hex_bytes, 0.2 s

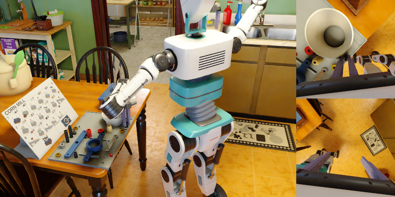R 383 517 1841, 0 100 0, 86 0 51, 128. L -153 937 1378, 0 100 0, 81 0 59, 17. Base. Camera 1732, -1 49 87, 100 3 0

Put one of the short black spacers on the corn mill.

8008008008008008000008008007B4800800800FFF800800800
